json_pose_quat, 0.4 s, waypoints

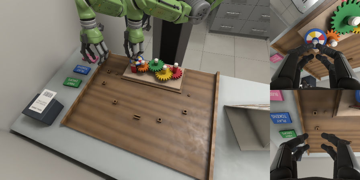R 483 -251 158, 26 0 -97, -1 100 0, 34, tips 18 -25 147, 18 25 146, -18 25 146, -18 -25 146. L 374 -111 124, 15 -10 -98, 57 82 0, 3, tips 18 9 146, 18 -11 147, -18 -10 147, -18 10 147. Base. Camera 838 122 596, -48 -26 -84, -35 93 -9
{"right": {"position": [0.483, -0.251, 0.158], "rotation": [0.130, -0.004, 0.991, 0.000], "gripper": 0.034, "thumb": [0.018, -0.025, 0.147], "index": [0.018, 0.025, 0.146], "middle": [-0.018, 0.025, 0.146], "ring": [-0.018, -0.025, 0.146]}, "left": {"position": [0.374, -0.111, 0.124], "rotation": [0.085, 0.296, 0.951, -0.026], "gripper": 0.003, "thumb": [0.018, 0.009, 0.146], "index": [0.018, -0.011, 0.147], "middle": [-0.018, -0.010, 0.147], "ring": [-0.018, 0.010, 0.147]}, "base": [0.000, 0.000, 0.000]}

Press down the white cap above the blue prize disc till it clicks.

{"right": {"thumb": [0.018, -0.026, 0.147], "middle": [-0.018, 0.024, 0.146]}, "left": {"position": [0.372, -0.110, 0.112], "rotation": [0.083, 0.296, 0.951, -0.025], "gripper": 0.000, "thumb": [0.019, 0.006, 0.145], "index": [0.018, -0.003, 0.143], "middle": [-0.018, -0.002, 0.144], "ring": [-0.018, 0.002, 0.144]}}
